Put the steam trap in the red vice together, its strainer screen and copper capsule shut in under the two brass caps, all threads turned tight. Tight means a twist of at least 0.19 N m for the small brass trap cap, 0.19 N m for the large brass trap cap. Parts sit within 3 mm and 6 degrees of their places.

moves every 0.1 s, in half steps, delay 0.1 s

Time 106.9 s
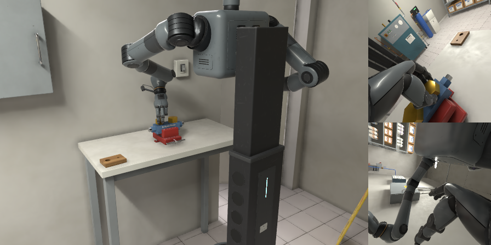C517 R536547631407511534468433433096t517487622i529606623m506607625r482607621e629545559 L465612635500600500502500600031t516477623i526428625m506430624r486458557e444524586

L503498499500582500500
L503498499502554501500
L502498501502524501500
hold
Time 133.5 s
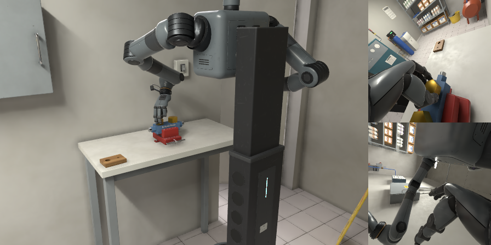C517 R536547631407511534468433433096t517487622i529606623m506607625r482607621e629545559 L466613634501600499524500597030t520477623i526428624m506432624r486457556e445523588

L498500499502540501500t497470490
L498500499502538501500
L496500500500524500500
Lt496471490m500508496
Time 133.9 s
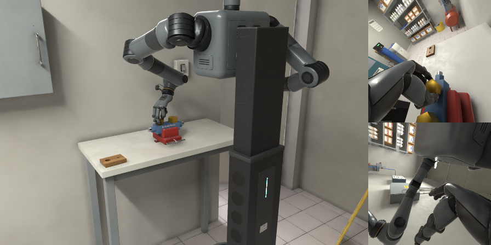C517 R536547631407511534468433433096t517487622i529606623m506607625r482607621e629545559 L466613634500600500548500588030t520476623i526427625m506433624r486457556e445522588

Lt495472490
Lm500508497
L496500500502506501500t494472491
L496500500502510501500t494471490i499518495m500509497
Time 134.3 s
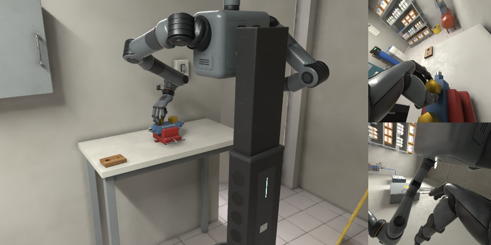C517 R536547631407511534468433433096t517487622i529606623m506607625r482607621e629545559 L466613634501600499550500586030t520476623i526427625m506432624r486457556e445522588

L496500500500514500500
L496500500500516500500
L496500500502516501500e499488504
L496500500501512503500
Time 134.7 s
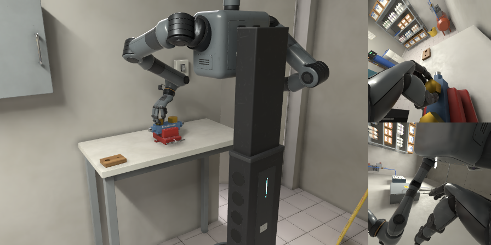C517 R536547631407511534468433433096t517487622i529606623m506607625r482607621e629545559 L466613634501600499558500581028t514475623i526427625m506433624r486457556e445520588

Lt501474491
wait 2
Lt500487497i500509498m500503499
L492500504500504500500t499500500i500501500m500501500
Lt500501500i500499500m500499500
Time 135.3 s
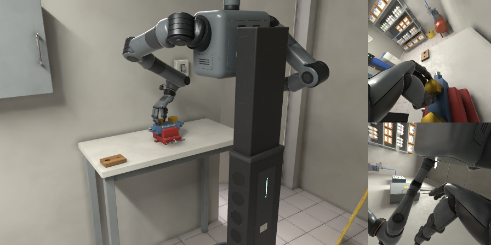C517 R536547631407511534468433433096t517487622i529606623m506607625r482607621e629545559 L466613634500600499560501580029t514475623i526427625m506433624r486457556e445520589

L494500504502504501500t500501500i500498500m500498500
Lt500501500i500498500m500497500
L497500503502496501500t500502500i500497500m500497500
L497500503500472500500t502507500i500495500m500493500r500501504
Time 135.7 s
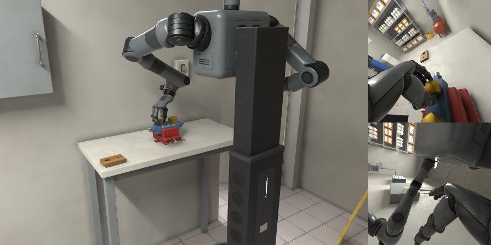C517 R536547631407511534468433433096t517487622i529606623m506607625r482607621e629545559 L466613634500600499562501579034t513478623i526425625m506430624r486457556e445520589

L497498501500444500500t503507500i500497500m500492500r500503506
L500500500500418500500t503504501i500501500r500502507
L500500500500402500500i500502500m500499501r500501506
L500500500501398498500r500500504e488516481
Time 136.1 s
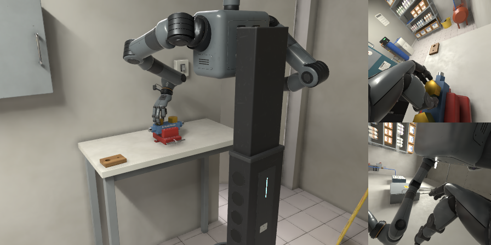C517 R536547631407511534468433433096t517487622i529606623m506607625r482607621e629545559 L465613634500600500526500597046t516484623i526422625m506422624r487460562e445523588

L498500499501396498500r500500503
L497500501500394500500t500499500
L498500499498396499500e467506451
L498500499501396498500
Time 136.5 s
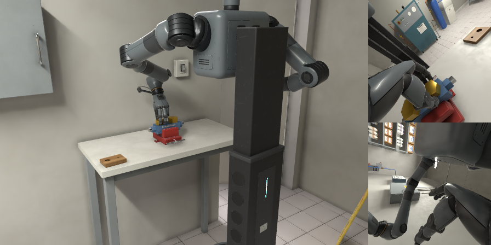C517 R536547631407511534468433433096t517487622i529606623m506607625r482607621e629545559 L465613635500600500449500586045t516484624i526423625m506423625r487460566e441526581

L497500501501398498500
L498500499500412500500e465498434
L499500497500434500500
L501500498501464498500
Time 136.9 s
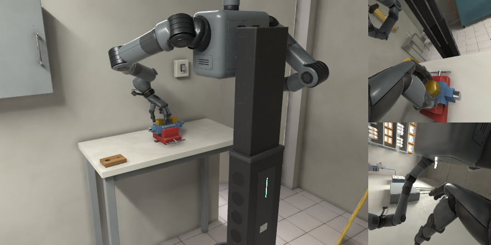C517 R535547631406511534468433433096t517487622i529606623m506607625r482607621e629545559 L465613635500600499404500528044t516484624i526423625m506423625r487460567e433527567

L502500501503488499500
hold
hold
L498500499t500497500i500503500m500503500
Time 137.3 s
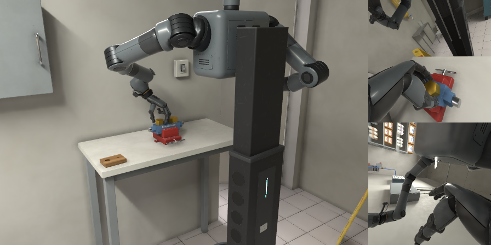C517 R536547631407511534468433433096t517487622i529606623m506607625r482607621e629545559 L465613635500600500401500512044t516484624i526423625m506423625r487460567e431526563

Lt500491500i499509500m500509500
L500500500499502502500t501496500i500502500m500502500
Lt501485497i499507499m500507498r500500498
L499500502500504500500t503474492i499512497m500512495r500500497
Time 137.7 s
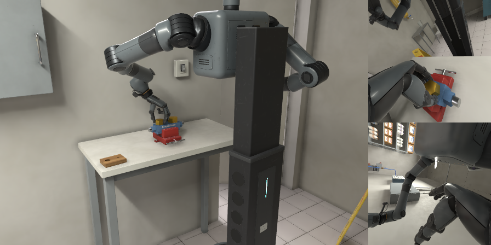C517 R535547631407511534468433433096t517487622i529606623m506607625r482607621e629545559 L465613634500600500401500513035t517479624i526427625m506428625r487460567e431526563

L500498500500506500500t503465487i499518495m500516493
L500498500500506500500t503470490i499516496m500514495r500500497
L502498501500508500500t502476493i499515496m500512496r500500497
Lt503475492m500513496r500500497
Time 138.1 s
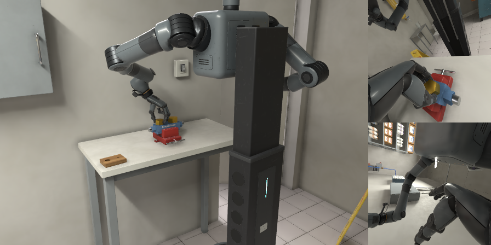C517 R535547631407511534468433433096t517487622i529606623m506607625r482607621e629545559 L465613635500600500401500516031t517476623i526428625m506429624r487460563e432527564

Lt503471490i499517495m500514495r500500497
Lt503468488i499519495m500515494
Lt503467488m500516495r500499497
L501498498500504500500t502467488
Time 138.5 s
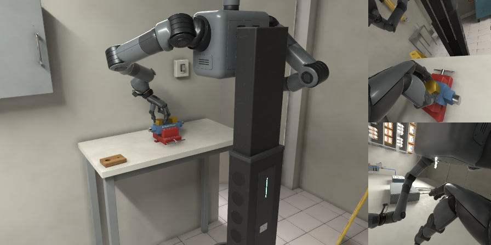C517 R535547631407511534468433433096t517487622i529606623m506607625r482607621e629545559 L465613635500600500402500519031t517476623i526428625m506430624r487460559e432527565

L501498498500516500500
L501498498500528500500t502468488i499518495m500515494r500499499
L501498498500534500500t501470490m500514495
L501498498498534499500e513496528
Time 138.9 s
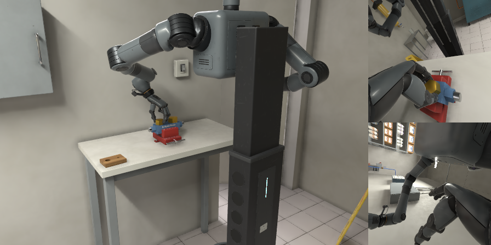C517 R536547631407511534468433433096t517487622i529606623m506607625r482607621e629545559 L465613635500600500406500535030t520476623i526428625m506432624r487458557e434527568

L500498496498522499500t498472491i499517496m500511496r500499499
L498498495500510500500t496472491m500509496
Lt495473491
hold
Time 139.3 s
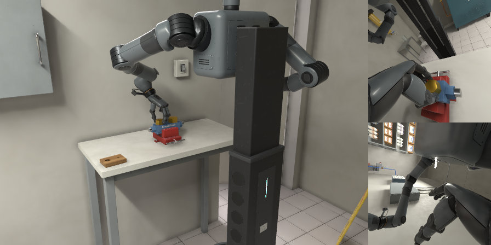C517 R536547631407511534468433433096t517487622i529606623m506607625r482607621e629545559 L465613635500600500410500543030t521476624i526427625m506432624r486457556e435527571

Lt494474492i499517496
L500498496500508500500
L500498496500514500500t494473491
L500500496500518500500
L499500497500516500500
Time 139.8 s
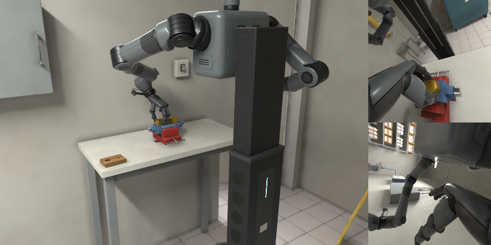C517 R535547631407511534468433433096t517487622i529606623m506607625r482607621e629545559 L465613635500600500412500548030t520476624i526428625m506432624r486457556e435527572

L500498496
L500498496499508502500t494472490i499517495m500511496
hold
hold
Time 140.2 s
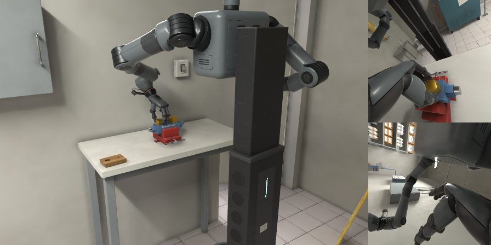C517 R535547631407511534468433433096t517487622i529606623m506607625r482607621e629545559 L465613635500600500414500551030t520476623i526428625m506432624r486457556e436527573

Lt494478493i499513497m500508497
Lt498492498i500505499m500503499
L500498496500506500500t500501500i500499500m500499500
L500496496t500501500i500499500
L499482497t499501500i500498500m500498500
L495464496501500498500t499501500i500497500m500498500
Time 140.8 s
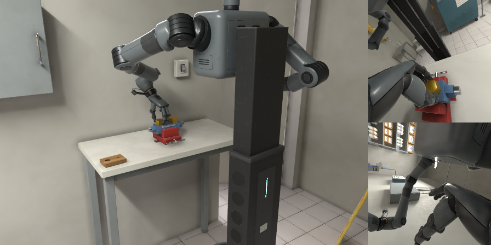C517 R536547631407511534468433433096t517487622i529606623m506607625r482607621e629545559 L465613635500600500415500553034t521479624i526427625m506430624r486457556e436527573

L482452485508490490500t499505500i501494500m500495500r500501502
L466448470517482478500t498510500i501490500m500489500r500501505e458476424
L447450454528476466500t498512500i501489500m500487500r500501505e455476387
L436452444535470458500t498508500i501493500r500501505e464480369
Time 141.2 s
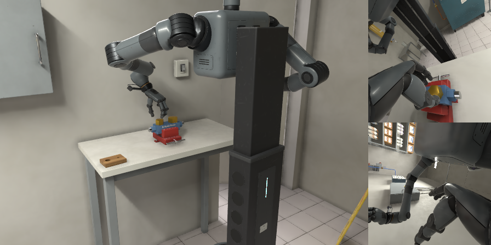C517 R536547631406511534468433433096t517487622i529606623m506607625r482607621e629545559 L462603632508599507412504548046t520484624i527420625m506423624r487458558e430522563

L436456444536470460500t498504500i500498500r500501505
L445462452533474468500r500501505
L460474464523482479500
L472482477514488486500
